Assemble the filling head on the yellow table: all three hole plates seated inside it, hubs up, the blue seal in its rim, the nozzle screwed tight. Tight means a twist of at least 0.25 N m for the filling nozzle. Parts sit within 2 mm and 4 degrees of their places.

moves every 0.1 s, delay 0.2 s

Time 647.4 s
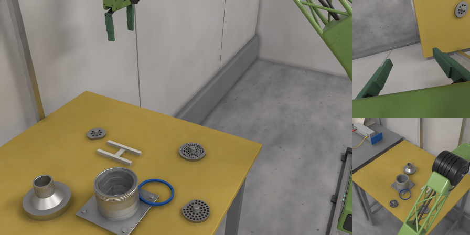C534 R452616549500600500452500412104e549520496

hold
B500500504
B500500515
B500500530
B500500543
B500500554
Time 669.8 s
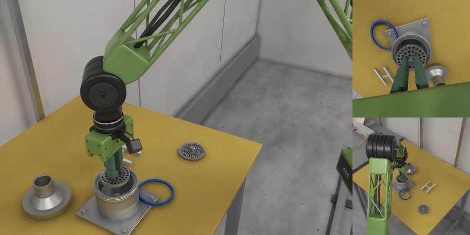C534 R463650407500600500452500412015e546507417

hold
R500505500
R500512500
R500518500
R500519500
R500515500
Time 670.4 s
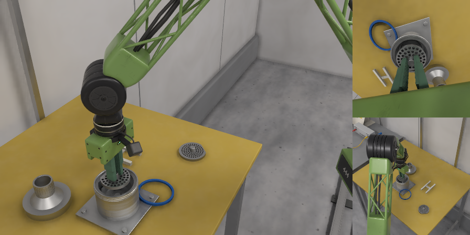C534 R463653407500600500452500412015e545509417

R500511500
R501509500
R500509500
R500507500
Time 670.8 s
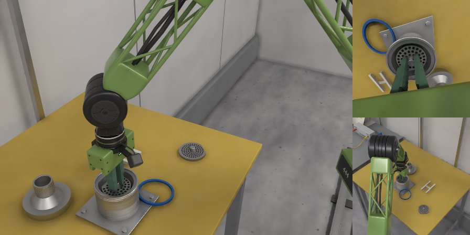C534 R463660407500600500452500412015e541512416

R500506500
R500505500
R500504500
hold
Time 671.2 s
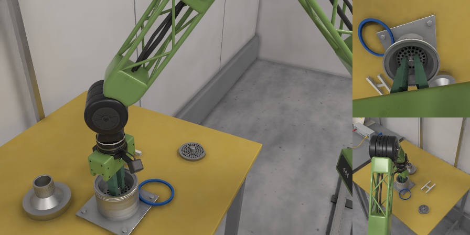C534 R463664407500600500452500412015e539514416

hold
R500501500500500500514
R500501500500500500513
hold
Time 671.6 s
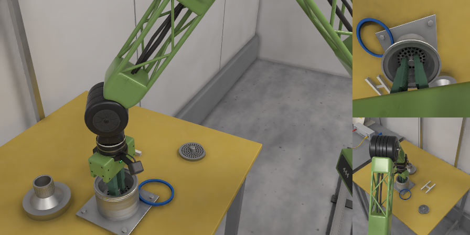C534 R463665407500600500452500412015e538514416

hold
hold
R500500500
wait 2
R500493500
R500485500500501500500
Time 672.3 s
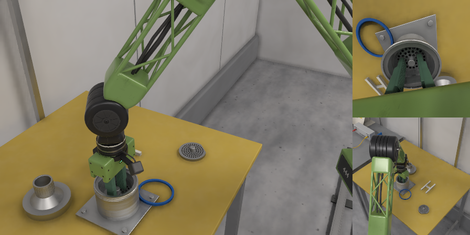C534 R463665407500600500452500412028e538514416

R501478500500505500500
R500476500500509500500
R502478503500514500500
R505481506500517500500
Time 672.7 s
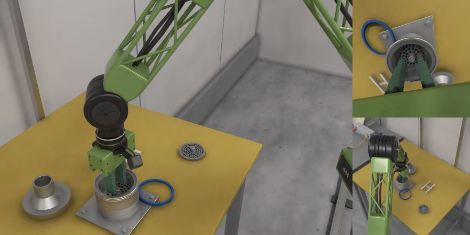C534 R463660407500600500450500413028e541511417

R509485510500518500500
R512490513500518500500
R514495516500518500500
R516497517500518500500
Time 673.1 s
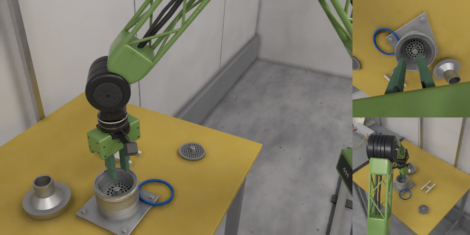C534 R465650410500600500430500429028e547506419

R515499517500518500500
R515500516500518500500
R515501516500518500500
R515501517500518499500
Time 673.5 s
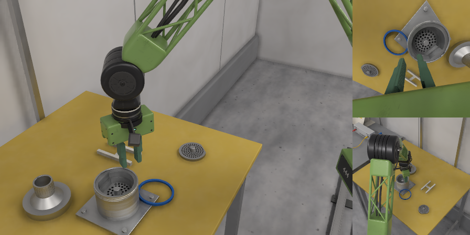C534 R472649417500600500413500451028e552503423

R515502517500518499500
R515503516500518500500
R515502516500518500500
R515503517500517500500
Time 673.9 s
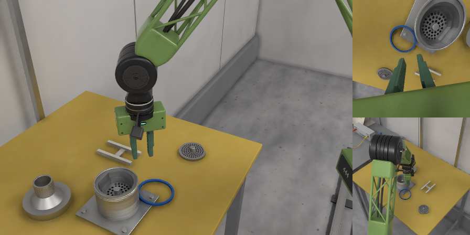C534 R478649424500600500403500474028e555500427

R515504517500517500500
R515503517500518500500
R515503516501518500500
R515503516501518499500
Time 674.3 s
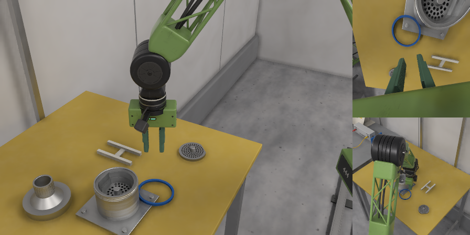C534 R485651432500600499400500505028e559498431

R515503516500518499500
R514503517500518500500
R515504516500518500500
R515505516500518500500
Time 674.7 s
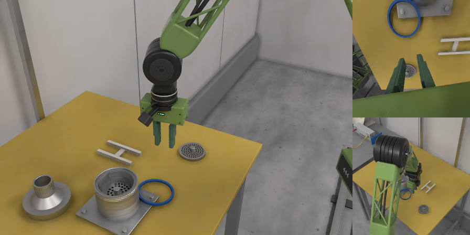C534 R492652439500600500405500533028e561497435

R514505516500518500500
R515505516500518500500
R515506517500518500500
R515507516500518500500
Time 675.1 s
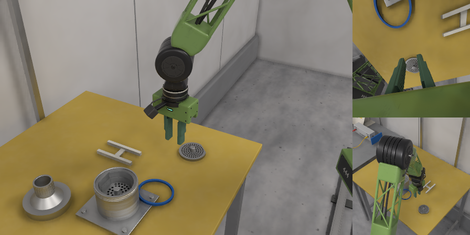C534 R498654447500600500418500558028e563495440

R514507516500518499500
R513509515501517499500
R512511514501518500500
R512513512500518500500
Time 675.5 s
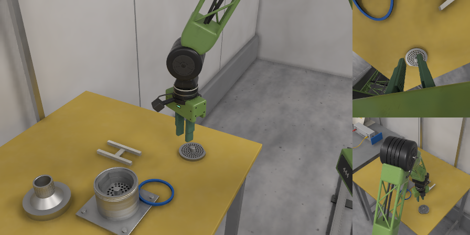C534 R504657453500600499435500576028e564495444

R509515509500516500500
R505515506500514500500
R503512503500509500500
R501508501500505500500
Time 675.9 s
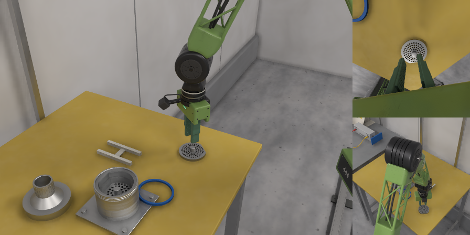C534 R510662459500600500458500591028e562497449

R500506500
R500504500
hold
hold
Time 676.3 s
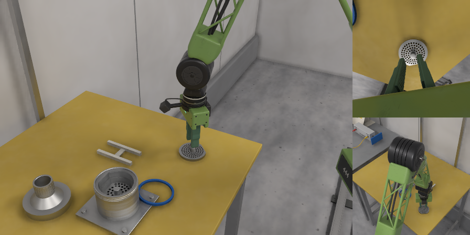C534 R511667460500600500470500595028e559499450

hold
R500505502
R500510503
R500513503
R501512502
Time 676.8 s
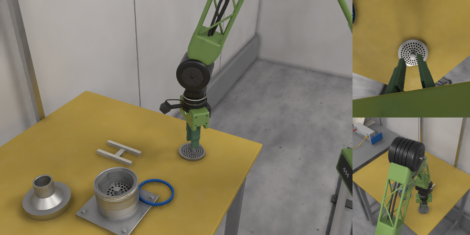C534 R511668460500600500470500595028e558500450

R500510501
R500508500
R500505500
R500503500
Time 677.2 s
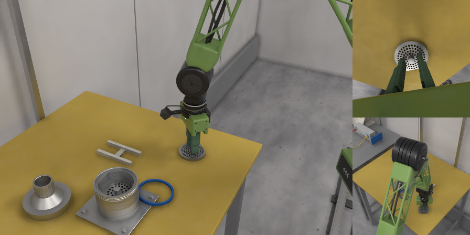C534 R511673461500600499470500595028e554503452

hold
hold
hold
R500500500500500500472
hold
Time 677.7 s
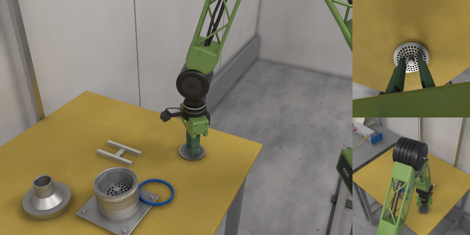C534 R511675461500600500470500595028e552504452

hold
hold
hold
hold
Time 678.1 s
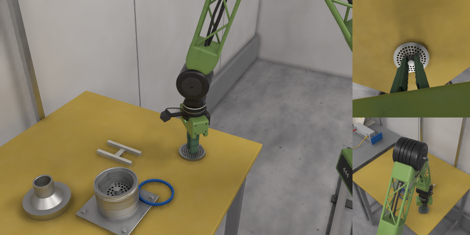C534 R511675461500600500470500595016e552504452

R500496500500499500500
R500489500500497500500
R499482498500493500500
R496478496500486500500
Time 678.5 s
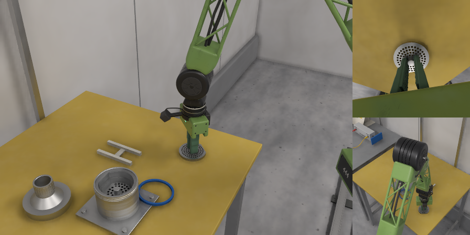C534 R511675461500600500469500595015e553504452

R494479493500482500500
R491480490500482500500
R489482488500482500500
R488485487500482500500
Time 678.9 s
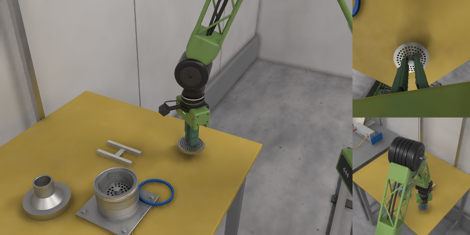C534 R509666459500600500452500588015e559499449

R487487486500482500500
R487488484500481500500
R486489484500481500500
R486490484500482500500
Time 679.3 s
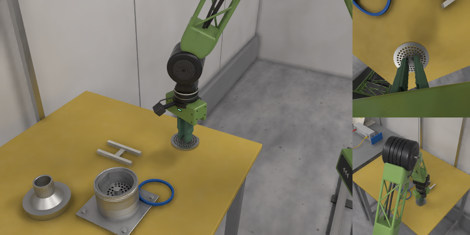C534 R504660454500600500429500571015e562497444

R485491484500482500500
R485491484500482500500
R485492484500482500500
R486493484499482500500
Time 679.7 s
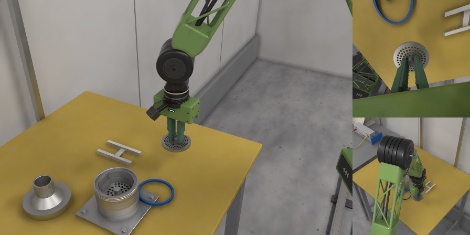C534 R498655446500600500412500547015e562496439

R485493483499481500500
R485493483500481501500
R485493483500482501500
R485493483500482500500
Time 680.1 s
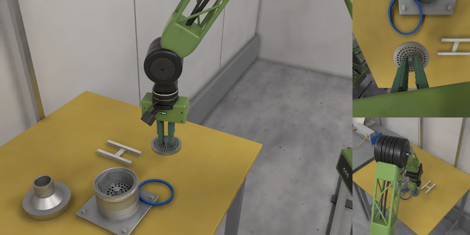C534 R491652439501600500402501520015e561497435

R485493483500482500500
R486493483500482500500
R485493483500482500500
R485494484499482500500
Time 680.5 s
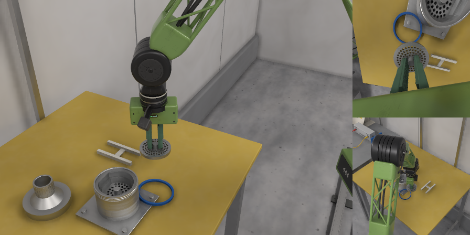C534 R485650433500600500400500495015e559498431

R485494483499482500500
R485494483500482500500
R484495483500481500500
R485495483500481500500
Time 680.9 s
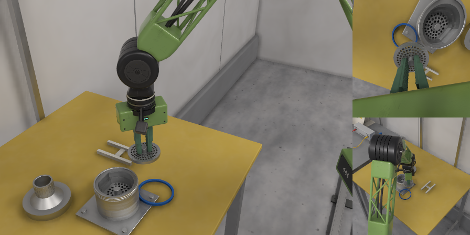C534 R478646424500600500407500464015e557499427

R485496483500482500500
R484497482500482501500
R485500482500482500500
R485502483500482500500
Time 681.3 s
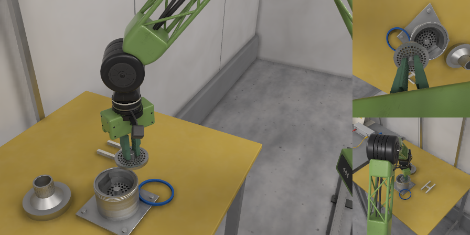C534 R471644416500600500421501439015e554501422

R487507486499483500500
R490511489499484500500
R494512494500487500500
R498509498500493501500
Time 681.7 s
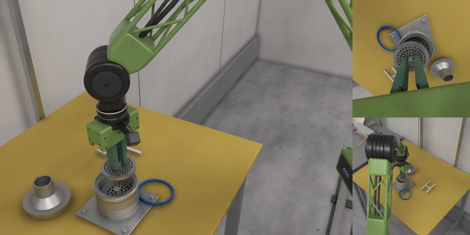C534 R465645410500600500438500421015e549505418

R500505500500497501500
R501504500
R500503500
hold
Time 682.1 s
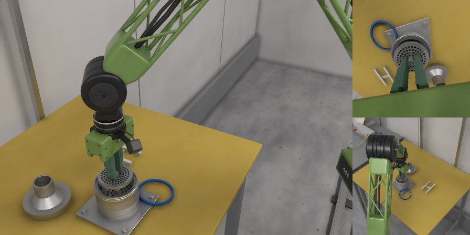C534 R463650407500600500452500412015e546508417

hold
hold
R500504500
R500508500
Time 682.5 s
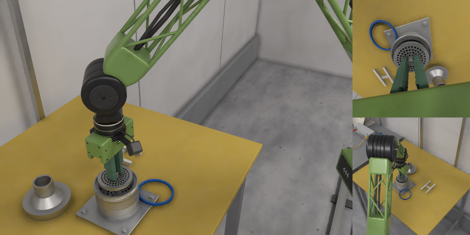C534 R463651407500600500452500412015e546508417

R500509500
R501507500
R500507500
R500507500
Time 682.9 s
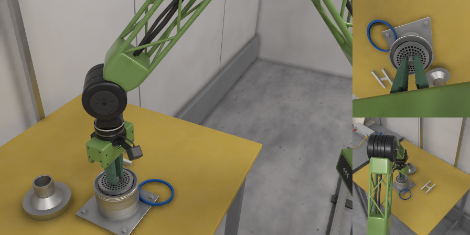C534 R463655407500600500452500412015e544509417

R500507500
R500506500
R500504500
R500502500
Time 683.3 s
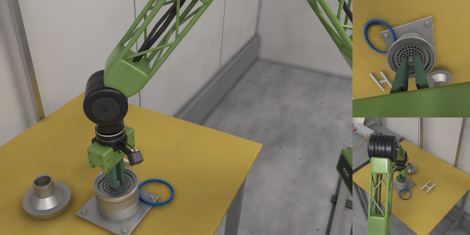C534 R463658407500600500452500412015e542511417

R500501500
hold
hold
R500501500500500500514
R500501500500500500513
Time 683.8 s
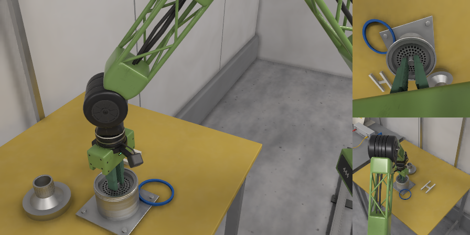C534 R463659407500600500452500412015e541512416

hold
hold
hold
hold
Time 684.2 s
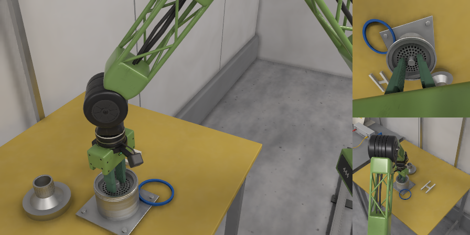C534 R463659407500600500452500412028e541512417

R500494500
R500486500500499500500
R501479500499494501500
R502476501499488501540
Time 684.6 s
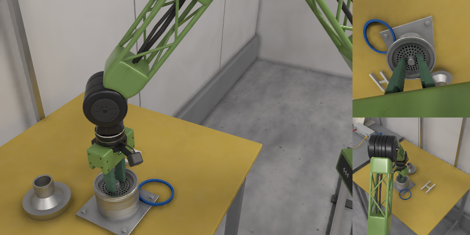C534 R463659407500600500452500412028e542511417

R506476503499485501540
R510479505499483502540
R515484508500483503540
R520490509500483502540
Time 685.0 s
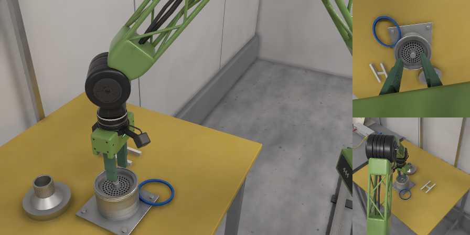C534 R465648408498600499469498405048e548506418

R521496510499483502535
R521501511499483502500
R522503511500483502500
R522505510500483502500
